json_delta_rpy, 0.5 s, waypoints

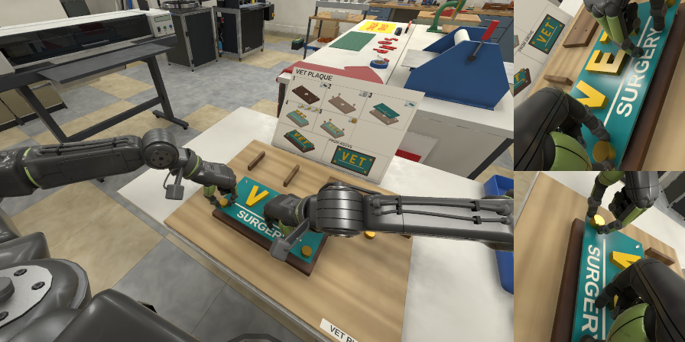R 350 93 71, 1 0 -100, 48 87 1, 20, tips 15 23 124, 15 71 125, 6 44 75, -10 40 66, -21 39 60. L 375 254 74, 0 0 -100, -65 76 0, 9, tips 13 -29 124, 20 -62 126, 7 -44 70, -10 -42 63, -22 -41 56. Base. Camera 94 33 529, 65 29 -70, 40 -92 0

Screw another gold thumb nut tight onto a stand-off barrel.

{"right": {"position": {"x": -1.0, "y": -1.5, "z": -14.5}, "rotation": {"roll": -0.2, "pitch": 0.1, "yaw": -0.2}, "grip": 0.18, "thumb": {"thumb_x": 3.6, "thumb_y": 2.2, "thumb_z": 1.0}, "index": {"index_x": -0.8, "index_y": 0.6, "index_z": 0.4}, "middle": {"middle_x": -0.1, "middle_y": 0.0, "middle_z": 0.1}, "ring": {"ring_x": 0.0, "ring_y": 0.0, "ring_z": 0.1}, "little": {"little_x": 0.2, "little_y": 0.0, "little_z": 0.1}}, "left": {"position": {"x": 1.1, "y": 0.9, "z": -0.2}, "grip": 0.00, "thumb": {"thumb_x": -10.6, "thumb_y": -5.3, "thumb_z": -0.6}, "index": {"index_x": 9.2, "index_y": 4.1, "index_z": -0.4}, "middle": {"middle_x": 0.0, "middle_y": 0.0, "middle_z": -0.6}, "ring": {"ring_x": 0.0, "ring_y": 0.0, "ring_z": 0.2}, "little": {"little_x": 0.7, "little_y": -0.1, "little_z": -0.8}}, "base": {"forward": 0.0, "left": 0.1, "turn_left": 0.0}}
